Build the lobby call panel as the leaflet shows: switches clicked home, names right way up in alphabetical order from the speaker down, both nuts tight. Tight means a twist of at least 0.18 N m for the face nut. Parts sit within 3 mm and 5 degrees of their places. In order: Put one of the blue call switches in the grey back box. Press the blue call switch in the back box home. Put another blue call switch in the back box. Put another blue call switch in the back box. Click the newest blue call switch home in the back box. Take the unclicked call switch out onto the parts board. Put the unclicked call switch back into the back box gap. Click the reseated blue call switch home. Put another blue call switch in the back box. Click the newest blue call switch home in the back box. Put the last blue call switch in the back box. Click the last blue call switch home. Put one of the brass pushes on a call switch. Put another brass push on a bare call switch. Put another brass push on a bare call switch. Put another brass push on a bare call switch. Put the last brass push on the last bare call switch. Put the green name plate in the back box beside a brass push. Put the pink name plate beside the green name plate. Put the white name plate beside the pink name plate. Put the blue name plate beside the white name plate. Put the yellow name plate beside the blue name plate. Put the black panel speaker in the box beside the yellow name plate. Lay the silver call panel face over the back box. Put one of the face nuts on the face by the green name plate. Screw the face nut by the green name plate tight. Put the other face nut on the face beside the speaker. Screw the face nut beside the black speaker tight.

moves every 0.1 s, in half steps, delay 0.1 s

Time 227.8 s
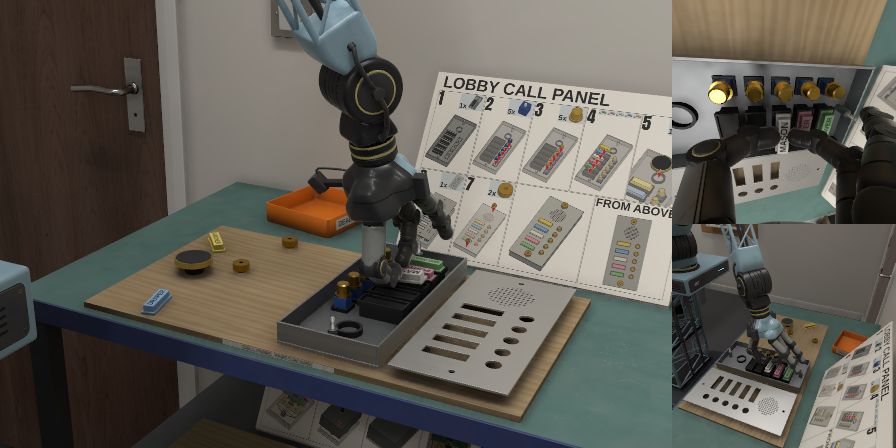C521 R520628543520597516543476587007t500483657i530605671m500514660r470605671e446468497

R502504502
R502506498500500502500
R502504498
R498502500
R496502502
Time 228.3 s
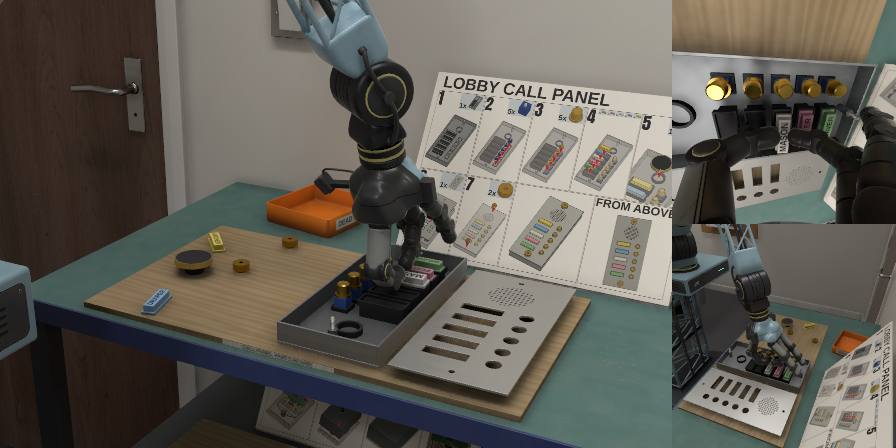C521 R521629543518597517544477587008t500483657i530605671m500514660r470605671e449469495

R494502501
R496504500503500506500
R500504500505500511500
R504502498503500510500
R504502498498500504500
